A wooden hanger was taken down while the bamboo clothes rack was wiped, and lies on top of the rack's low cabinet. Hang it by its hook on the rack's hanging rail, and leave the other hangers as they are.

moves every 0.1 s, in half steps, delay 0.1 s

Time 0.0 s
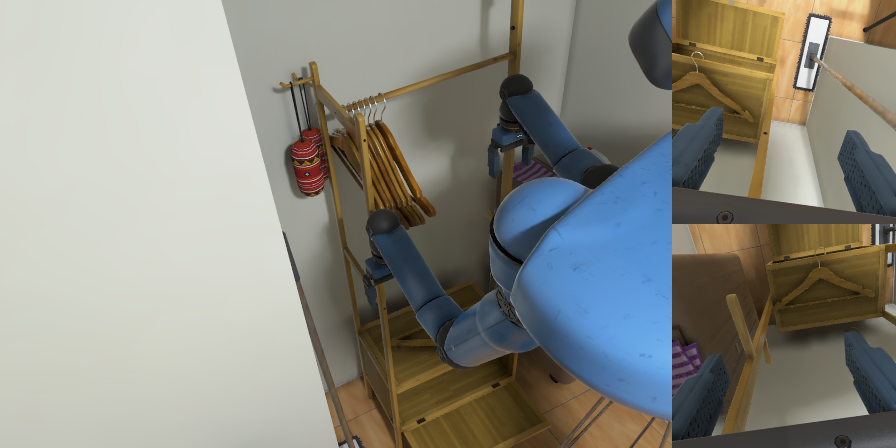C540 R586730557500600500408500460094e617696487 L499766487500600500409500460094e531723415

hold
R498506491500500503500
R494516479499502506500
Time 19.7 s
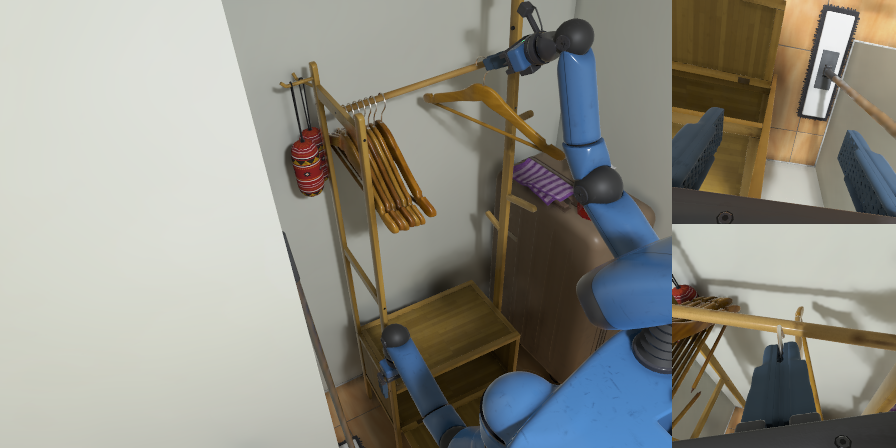C540 R570656564443547568574493567003e616701493 L499866487500600500409500460094e531824415

R471498528498504501500
R477502523
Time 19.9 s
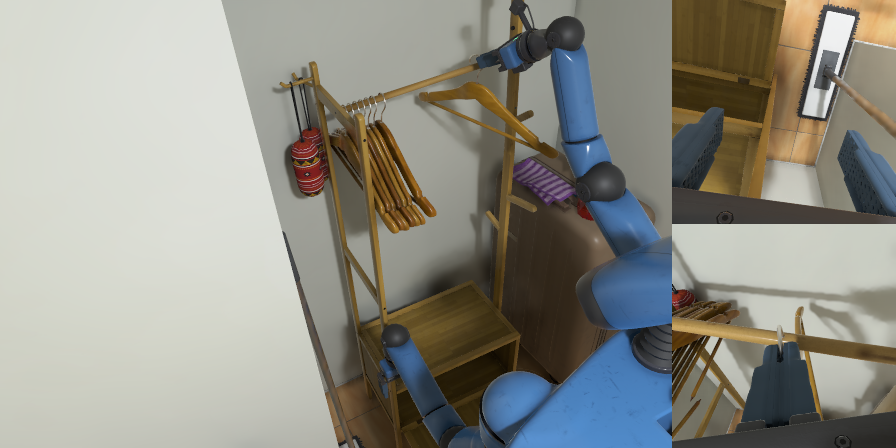C540 R566656568444547568575494566003e616697490 L499866487500600500409500460094e531824415

R485508517501502502500
R490514513
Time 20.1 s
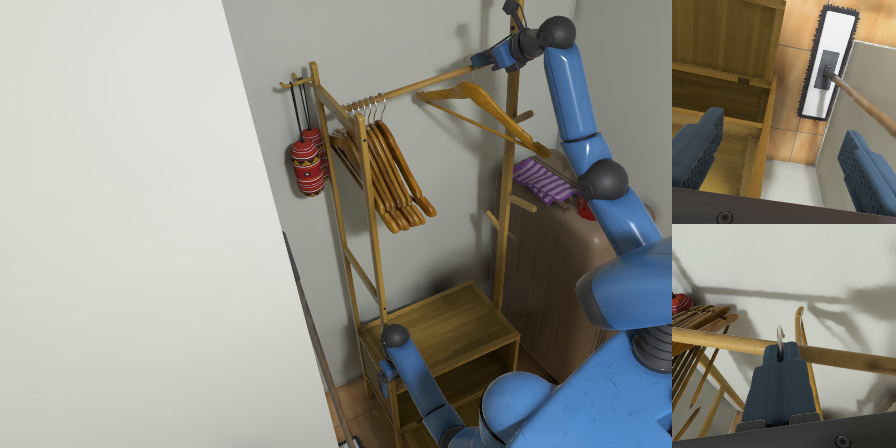C540 R564656570444547568575494566003e616693488 L499866487500600500409500460094e531824415

R493520510500502500500
R496522505
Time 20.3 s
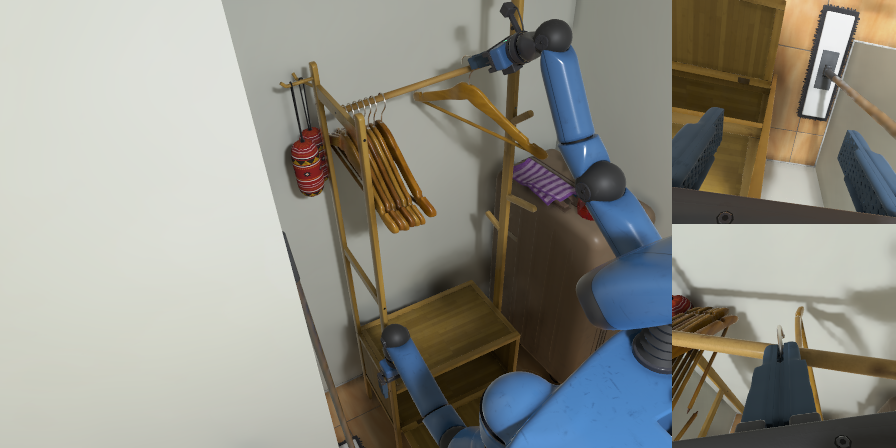C540 R563658572444547569576494565003e615695488 L499866487500600500409500460094e531824415

R498518501
R502518499
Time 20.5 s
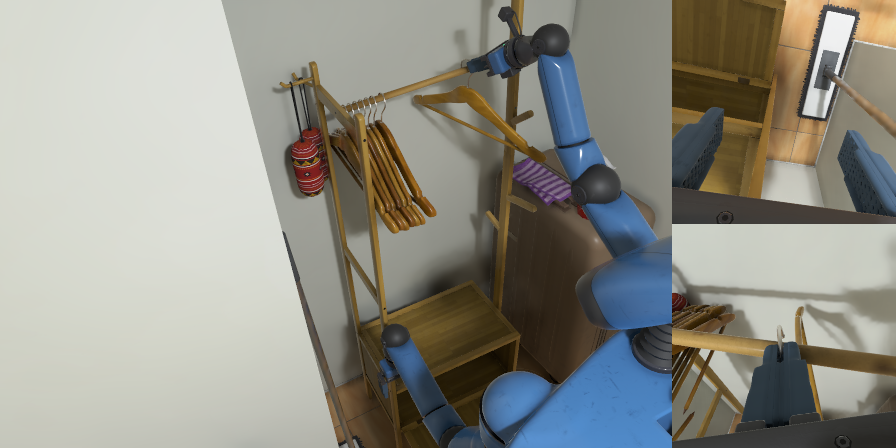C540 R562661572445547569576494565003e614698490 L499866487500600500409500460094e531824415

R503516498
R503508500
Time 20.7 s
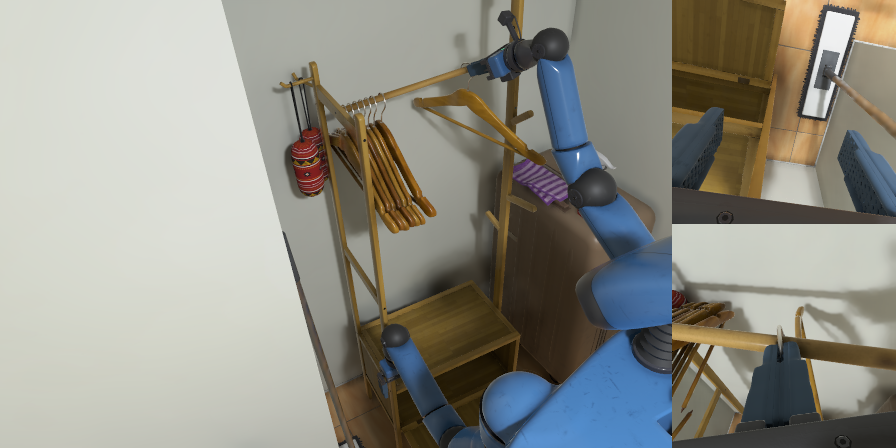C540 R563663572445547569576494565003e613702492 L499866487500600500409500460094e531824415

hold
hold
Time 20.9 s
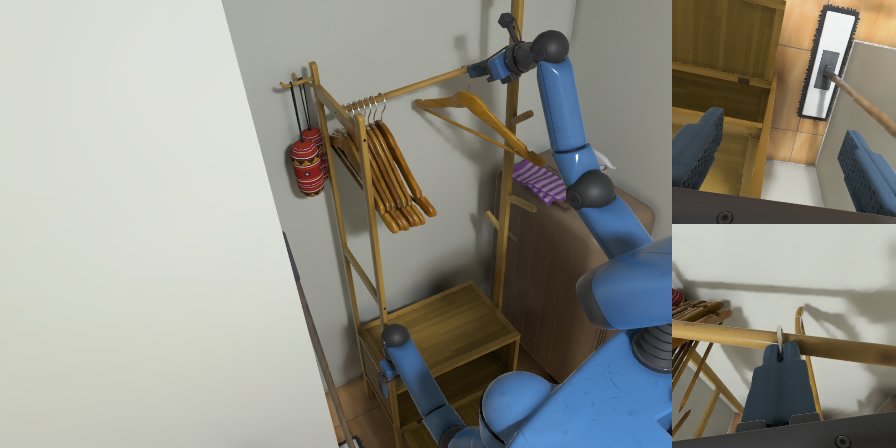C540 R563664572445547569576494565003e613704493 L499866487500600500409500460094e531824415

hold
R500498497
